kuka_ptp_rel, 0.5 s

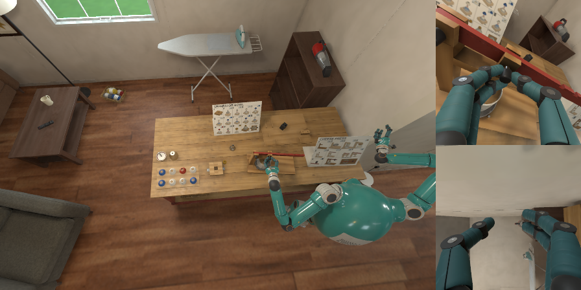R joints 142 49 -108 127 35 -96 -59, 532 -82 1269, 99 -15 1, 0 -2 -100, 43, tips 0 -31 146, 12 29 147, -12 29 147. L joints -40 31 84 126 -78 63 -84, 178 606 1094, 91 14 -38, 31 -83 45, 5, tips 0 11 145, 12 -15 147, -12 -8 145. Torso joints 470. Base. Camera -381 872 2351, 41 10 -91, 26 -96 1

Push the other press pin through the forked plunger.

R: GRIP(43.0)
L: PTP_REL {A1 -0.02, A2 -0.08, A3 0.08, A4 -0.05, A5 0.11, A6 0.07, A7 -0.13}
L: GRIP(9.9)
L: SET_thumb({thumb_x 0.0, thumb_y 20.3, thumb_z 8.2})
L: SET_index({index_x 0.0, index_y -27.9, index_z 13.1})
L: SET_middle({middle_x 0.0, middle_y -10.0, middle_z 3.3})
